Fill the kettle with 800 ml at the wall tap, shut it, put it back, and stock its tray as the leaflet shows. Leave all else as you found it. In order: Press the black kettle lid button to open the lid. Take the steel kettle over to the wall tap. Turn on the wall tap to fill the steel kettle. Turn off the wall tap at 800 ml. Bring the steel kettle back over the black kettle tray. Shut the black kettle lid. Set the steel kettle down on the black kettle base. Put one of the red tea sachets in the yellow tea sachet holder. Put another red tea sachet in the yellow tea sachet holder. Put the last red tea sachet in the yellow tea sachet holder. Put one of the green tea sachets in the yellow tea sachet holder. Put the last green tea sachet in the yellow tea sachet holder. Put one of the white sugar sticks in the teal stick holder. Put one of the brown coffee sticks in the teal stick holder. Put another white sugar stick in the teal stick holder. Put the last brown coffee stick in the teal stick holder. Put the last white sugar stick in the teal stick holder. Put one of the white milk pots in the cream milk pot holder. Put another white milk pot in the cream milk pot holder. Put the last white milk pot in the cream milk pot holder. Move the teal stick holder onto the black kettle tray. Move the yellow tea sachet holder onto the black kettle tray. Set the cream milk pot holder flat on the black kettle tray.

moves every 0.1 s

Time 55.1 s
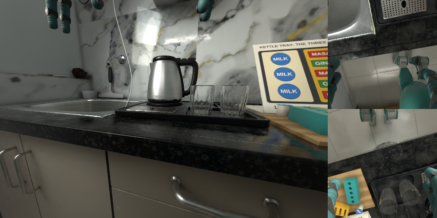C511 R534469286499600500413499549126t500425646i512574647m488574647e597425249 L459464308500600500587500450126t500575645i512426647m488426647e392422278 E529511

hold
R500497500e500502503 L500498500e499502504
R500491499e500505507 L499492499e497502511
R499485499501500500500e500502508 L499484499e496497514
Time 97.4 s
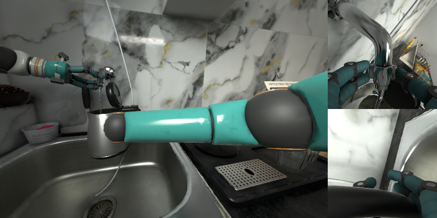C512 R477543365502532595537588470021t500482644i512516645m488525647e547513287 L439496360582523553557452433038t500528645i512473646m488473646e404460258 E487512

Rt500503499i500498500m500490498
hold
hold
Rt500501500
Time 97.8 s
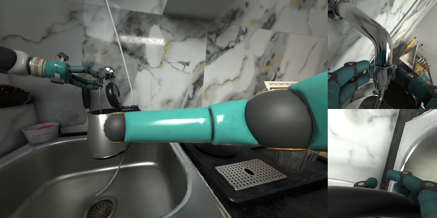C512 R477543365502532595537588470019t500484643i512515645m488525647e547513287 L439496360582523553557452433038t500528645i512473646m488473646e404460258 E487512

Rt500500501m500491498
Rt500499501i500501500m500491499
hold
Rt500498500i500502500m500492499
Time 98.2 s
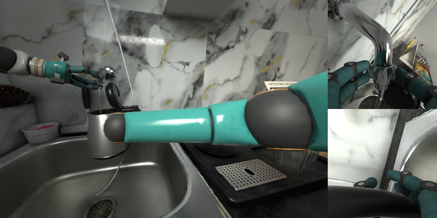C512 R477543365502532595537588470020t500483644i512515645m488526647e547513287 L439496360582523553557452433038t500528645i512473646m488473646e404460258 E487512

Ri500502501m500492499
Rt500497501i500503501m500493499
Rt500499500i500501500m500492498
Rt500501499i500499499m500491498
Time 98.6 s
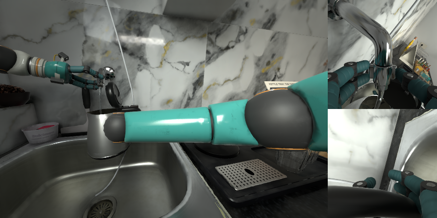C512 R477543365502532595537588470023t500481645i512517646m488526647e547513287 L439496360582523553557452433038t500528645i512473646m488473646e404460258 E487512

Rt500502499
Rt500503499i500498499m500490498
Rt500504499i500497499m500489498
Rt500504499i500496500m500488498
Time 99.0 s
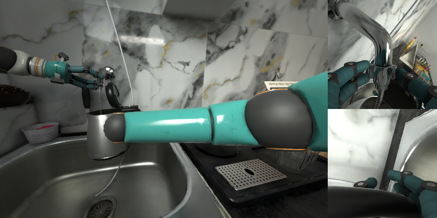C512 R477543365502532595537588470019t500484643i512515645m488525647e547513287 L439496360582523553557452433038t500528645i512473646m488473646e404460258 E487512

Ri500498500
Rt500501500m500489498
Rt500499500i500502500m500490498
Rt500497501i500503501m500491499
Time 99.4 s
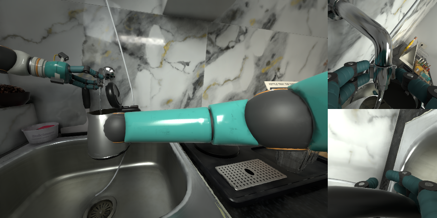C512 R477543365502532595537588470018t500485643i512514645m488526647e547513287 L439496360582523553557452433038t500528645i512473646m488473646e404460258 E487512

Rt500496501i500504501m500492499
Rt500498501i500502501
Rm500491498
Rt500502499i500499499m500490498
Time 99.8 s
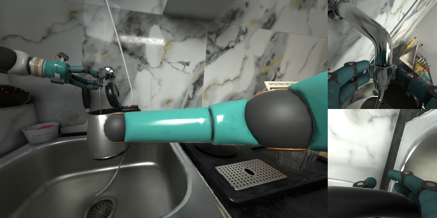C512 R477543365502532595537588470022t500482644i512517646m488526647e547513287 L439496360582523553557452433038t500528645i512473646m488473646e404460258 E487512

hold
Rm500491498
Rt500502500i500499500m500490498
Rt500503500i500498500m500488498
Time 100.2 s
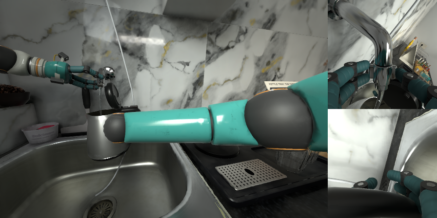C512 R477543365502532595537588470020t500484643i512515645m488526647e547513287 L439496360582523553557452433038t500528645i512473646m488473646e404460258 E487512

Rt500504499i500497499m500487497
Rt500503499
Rt500501500i500499500m500488498
Rt500498501i500502501m500490499
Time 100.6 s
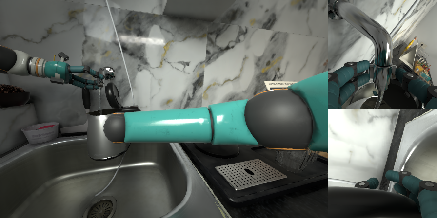C512 R477543365502532595537588470016t500486643i512513644m488526647e547513287 L439496360582523553557452433038t500528645i512473646m488473646e404460258 E487512

Ri500503501
Rt500497501i500503501m500491499
hold
hold
